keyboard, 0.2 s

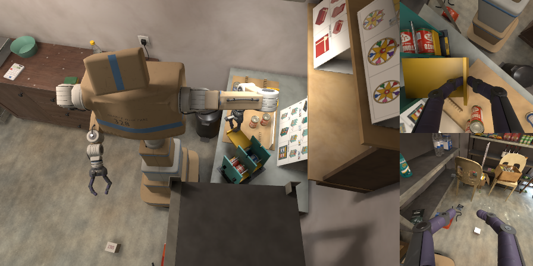R -558 1316 279, 8 52 -85, -99 -6 -12, 40, tips 0 -29 146, 0 28 147. L 185 1297 655, -10 97 -23, -53 14 84, 0, tips 0 7 145, 0 -9 146. Base. Camera 2306, -1 90 44, 100 1 0

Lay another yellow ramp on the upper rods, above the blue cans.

L> d5 s19 q3
